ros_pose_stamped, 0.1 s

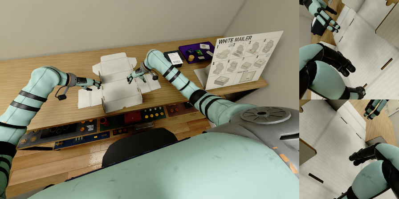R 488 -72 910, 8 0 -100, 22 98 2, 81, tips 13 -11 103, 18 89 104, 4 90 105. L 498 180 928, 22 0 -98, -8 100 -2, 29, tips 13 -20 104, 18 -60 105, 4 -63 105. Base. Head -17 58. Camera 93 -20 1416, 44 -16 -88, -30 -95 2
right_pose: {position: {x: 0.4876, y: -0.0724, z: 0.9099}, orientation: {x: 0.110, y: 0.993, z: 0.006, w: 0.040}}
right_gripper: {position: 0.0806}
right_thumb: {thumb_x: 0.0127, thumb_y: -0.0108, thumb_z: 0.1032}
right_index: {index_x: 0.0178, index_y: 0.0893, index_z: 0.1041}
right_middle: {middle_x: 0.0039, middle_y: 0.0902, middle_z: 0.1054}
left_pose: {position: {x: 0.4978, y: 0.1799, z: 0.9280}, orientation: {x: -0.042, y: 0.993, z: -0.005, w: 0.111}}
left_gripper: {position: 0.0291}
left_thumb: {thumb_x: 0.0134, thumb_y: -0.0198, thumb_z: 0.1038}
left_index: {index_x: 0.0178, index_y: -0.0602, index_z: 0.1051}
left_middle: {middle_x: 0.0037, middle_y: -0.0630, middle_z: 0.1046}
base: {forward: 0.0000, left: 0.0000, turn_left: 0.000}
head: {pan: -0.302, tilt: 1.020}

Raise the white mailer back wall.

right_pose: {position: {x: 0.4978, y: -0.0132, z: 0.8954}, orientation: {x: 0.119, y: 0.993, z: 0.005, w: 0.022}}
right_thumb: {thumb_x: 0.0126, thumb_y: -0.0103, thumb_z: 0.1033}
right_index: {index_x: 0.0178, index_y: 0.0896, index_z: 0.1044}
right_middle: {middle_x: 0.0041, middle_y: 0.0900, middle_z: 0.1047}
left_pose: {position: {x: 0.5308, y: 0.1612, z: 0.9266}, orientation: {x: -0.019, y: 0.992, z: 0.000, w: 0.127}}
left_gripper: {position: 0.0388}
left_thumb: {thumb_x: 0.0129, thumb_y: -0.0136, thumb_z: 0.1045}
left_index: {index_x: 0.0178, index_y: -0.0651, index_z: 0.1053}
left_middle: {middle_x: 0.0037, middle_y: -0.0650, middle_z: 0.1050}
base: {forward: -0.0001, left: 0.0000, turn_left: 0.000}
